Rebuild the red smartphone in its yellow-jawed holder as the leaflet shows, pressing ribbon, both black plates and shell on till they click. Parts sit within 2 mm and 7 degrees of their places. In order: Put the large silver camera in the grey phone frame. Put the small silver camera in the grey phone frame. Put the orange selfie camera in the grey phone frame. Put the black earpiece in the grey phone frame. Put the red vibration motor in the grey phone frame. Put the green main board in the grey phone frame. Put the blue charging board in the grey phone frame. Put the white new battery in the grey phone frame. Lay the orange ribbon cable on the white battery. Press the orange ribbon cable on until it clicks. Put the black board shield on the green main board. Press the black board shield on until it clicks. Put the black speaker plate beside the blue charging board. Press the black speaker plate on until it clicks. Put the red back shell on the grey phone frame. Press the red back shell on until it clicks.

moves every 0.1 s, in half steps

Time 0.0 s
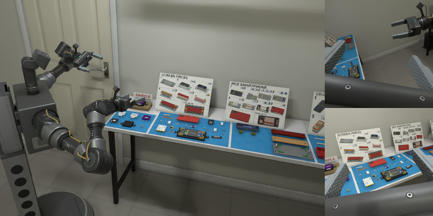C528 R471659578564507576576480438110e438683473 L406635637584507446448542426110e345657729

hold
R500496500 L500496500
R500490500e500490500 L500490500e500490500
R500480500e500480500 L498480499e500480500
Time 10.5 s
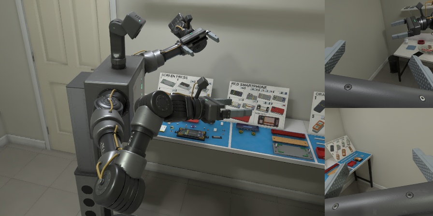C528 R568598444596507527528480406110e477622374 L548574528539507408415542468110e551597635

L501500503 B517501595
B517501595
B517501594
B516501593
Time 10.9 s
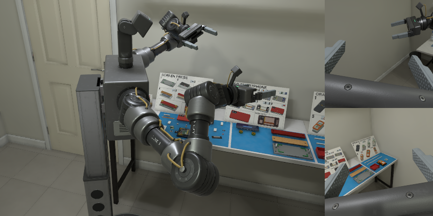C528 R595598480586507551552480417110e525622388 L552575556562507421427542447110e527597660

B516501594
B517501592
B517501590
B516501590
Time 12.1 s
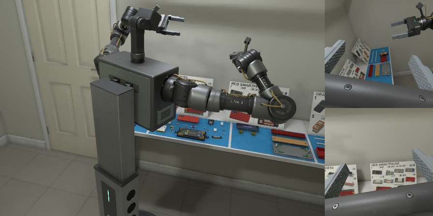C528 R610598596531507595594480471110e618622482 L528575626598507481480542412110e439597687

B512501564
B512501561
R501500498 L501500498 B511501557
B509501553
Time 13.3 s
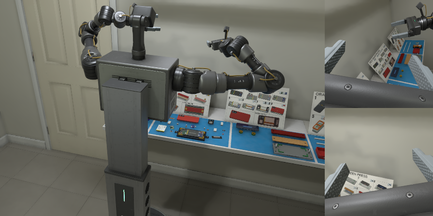C528 R585598653494507600598480507110e634622553 L498575650598507518514542410110e391597675

R500500496 B502500510
B501500505
hold
L503500499
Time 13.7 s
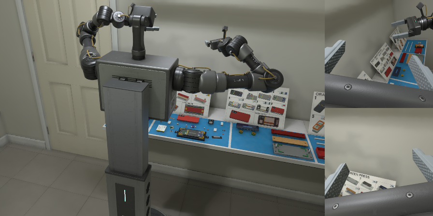C528 R583598654492507599598480509110e634622556 L497575651598507520515542411110e388597673

hold
hold
hold
R493522508495502501460
R488544514489504503460
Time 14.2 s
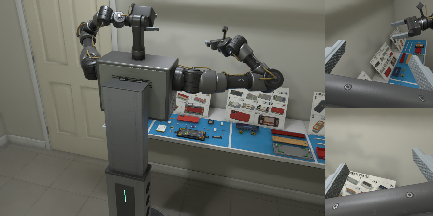C528 R583599654493508599598480509110e634623557 L497575651598507520515542411110e388596673

R487548515489504503460
R489540515492504502500e498494520
R491534511492504502460e498472499
R491532508492504502460e499448481
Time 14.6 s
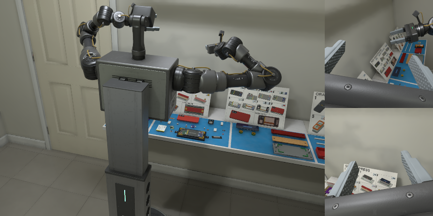C528 R581608658495515599598483507067e634621561 L497575651598507520515542411110e388596673

R491532508492502502460e500438477
R491534508492502502473e497438477
R491538511492504502500e494436487
R490544513489504503500e491440499
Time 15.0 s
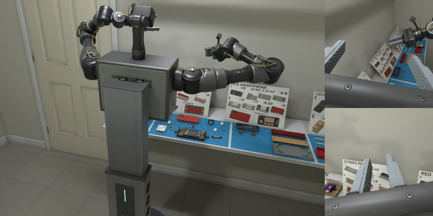C528 R579615659498520598599485505026e633608558 L497574651598507520515542411110e388596673

R489548515489504503500e489450515 L499500502
R488550514487504502500e490462524
R487554515487504502500e489470540
R481576521482506503500
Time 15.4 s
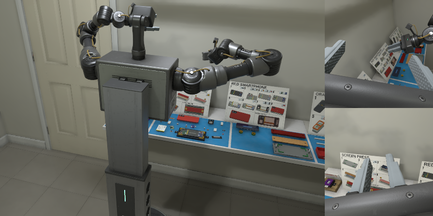C528 R576625662500527596599487504026e631600562 L497574651598507520515542411110e388596673

R476596525478510506500
R471608527475510507500
R468610523475510507500
R466608515474510506500e446476612
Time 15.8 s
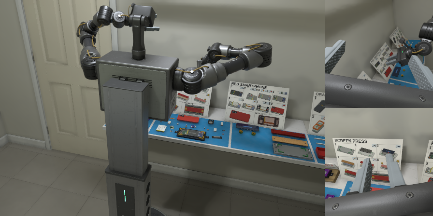C528 R571645667504542591600491499026e625597582 L497575651598507520515542411110e388596673

R464608507474510506500e437476613
R462606501475510507500e431484610
R459608495474510508500e425498609
R459606488475510507500
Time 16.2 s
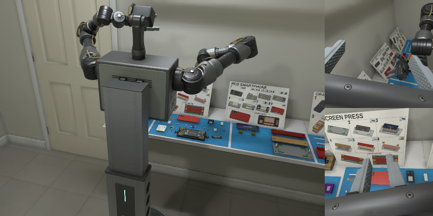C528 R563667668508557582600495493026e612594604 L497574651598507520515542411110e388596673

R457606482474510506500
R457602478475510507500
R456600472475510507500
R456598465475510507500
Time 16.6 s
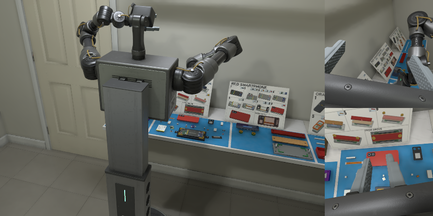C528 R555688664510571570599498487026e597600622 L497575651598507520515542411110e388596673

R454598464475510507500
R454598464476510505500e425556558
R454598464476510505500e437562545
R456590468478508506500e450560534
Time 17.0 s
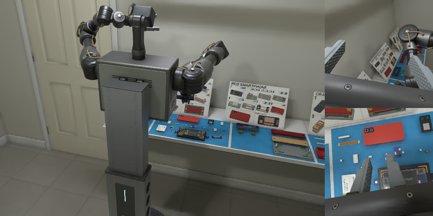C528 R545708657512582556598499480026e582612633 L497575651598507520515542411110e388596673

R461580471481508505500e464562523
R470562476485506505500e475548515
R479546481489504503500e483538509
R490522490495502501500
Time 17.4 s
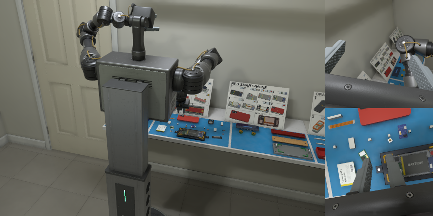C528 R539722652512588547597500476026e576622637 L497575651598507520515542411110e388597673

R495506497
hold
hold
R488488500
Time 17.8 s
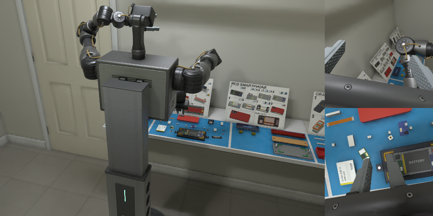C528 R538722652512588546597500476026e576623637 L497575651598507520515542411110e388596673

R473482498500498500500
R445492498502496501500
R428514500503494499500
R439550502503496499500
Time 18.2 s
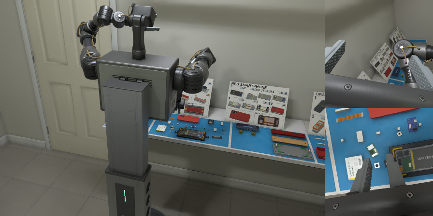C528 R529722651510588547598500478026e565623641 L497574651598507520515542411110e388596673

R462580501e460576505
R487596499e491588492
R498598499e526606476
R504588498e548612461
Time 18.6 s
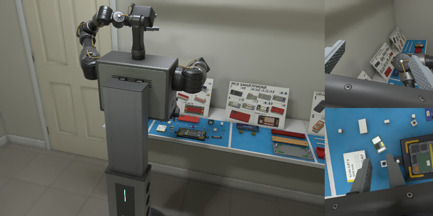C528 R524739652510588547598500479026e562640640 L497575651598507520515542411110e388596673

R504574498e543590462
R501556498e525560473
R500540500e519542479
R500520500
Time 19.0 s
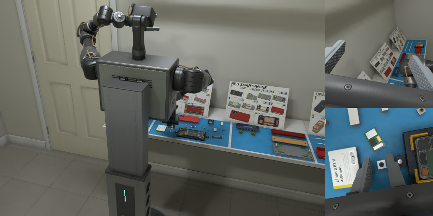C528 R524752651510588547598500479026e568655634 L497575651598507520515542411110e388597673

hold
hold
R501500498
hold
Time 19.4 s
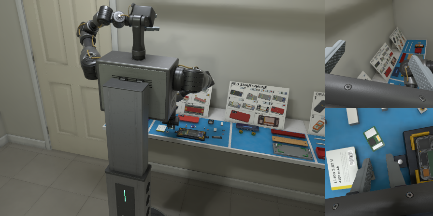C528 R524752651510587547598500479026e569656633 L497574651598507520515542411110e388596673

R499488495
R497470489
R495446481
R493428473e464448530
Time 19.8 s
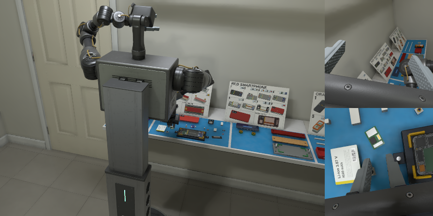C528 R524747649510588547598501479026e568653634 L497575651598507520515542411110e388597673

R494426474e445426540
R494436478e436420539
R498458487e453440526
R501480494
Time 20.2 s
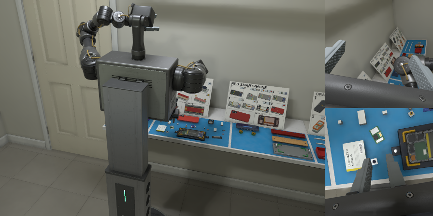C528 R523734645510587548598501479026e558640641 L496574651598507520515542411110e388596673

hold
hold
hold
R497492501500492500500e502486501
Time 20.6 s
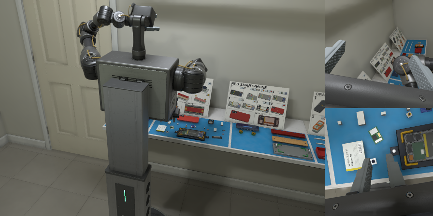C528 R523734644510587547598500479026e557639641 L497575651598507520515542411110e388596673

R495484501500484500500e509474501
R495484501500476500500
R496490502500468500500
R496496502500462500500
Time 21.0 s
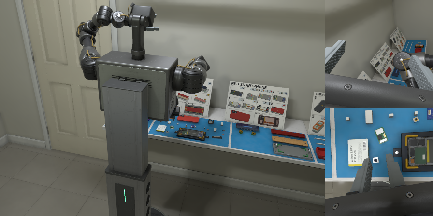C528 R522731645503587548600500494026e563635640 L496574651598507520515542411110e388596673

R496498502500460500500
R495498501499458502500
R495498501499458502500
R494498503501458503500
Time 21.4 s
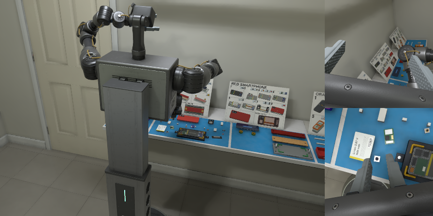C528 R521731645490588547598500522026e581637633 L497575651598507520515542411110e388597673

R492498502502458501500
R492498502502458501500e560506461
R494498503499460502500
R495500501499458502500
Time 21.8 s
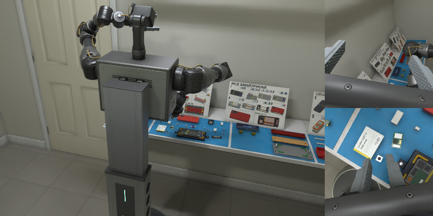C528 R520731646477588542587500549026e593638626 L497574651598507520515542411110e388596673

R495500501499458502500
R495500501502458501500
R495498501502460501500
R496500500500460500500
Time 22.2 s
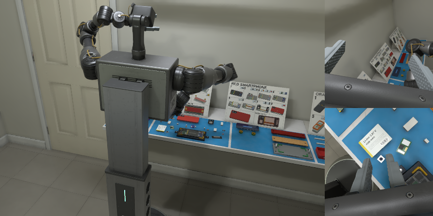C528 R519731646465587534570500572026e599638622 L497575651598507520515542411110e388596673

R495500501499460502500
R495502501500458500500e501484503
R496504500500460500500
R496510500500460500500
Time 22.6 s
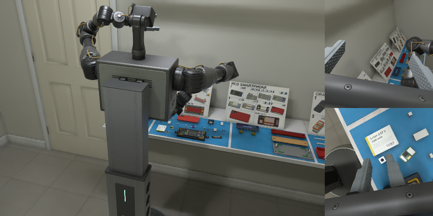C528 R518731646457587523547500588026e599636622 L497575651598507520515542411110e388596673

R496518500500460500500
R496538500500460500500e487522506
R497558501500466500500e481544505
R498574499500478500500e485566494
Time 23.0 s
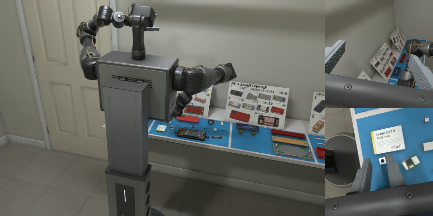C528 R517739647453587510521500598026e597640623 L497575651598507520515542411110e388596673

R500576500500490500500e488570489
R501564498e488560489
R500544500e490536494
R500522500
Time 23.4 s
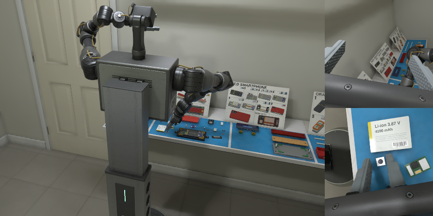C528 R517751647452587508517500599026e594651621 L497574651598507520515542411110e388596673

hold
hold
R500500500
hold
R500506500
